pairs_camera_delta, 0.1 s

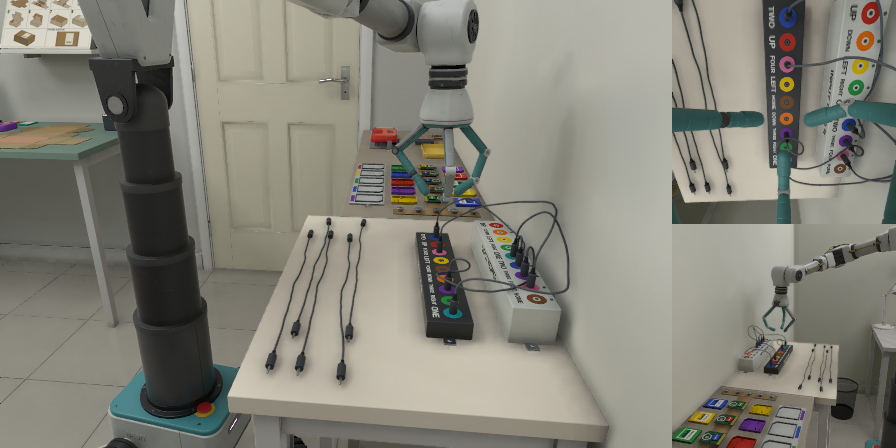R 184 -26 822, 4 93 35, 81 18 -56, 47, tips 0 -30 168, 26 15 167, -26 15 167. Base. Camera 426, 0 -93 -38

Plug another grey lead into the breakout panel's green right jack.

position x=-44 y=-8 z=+51 rotation rx=+3.5 ry=+9.6 rz=+8.3 grip=+1 thumb thumb_x=+0 thumb_y=-1 thumb_z=+0 index index_x=+1 index_y=+1 index_z=+0 middle middle_x=+0 middle_y=+0 middle_z=+0 | base forward=+0 left=+0 turn_left=+0.0
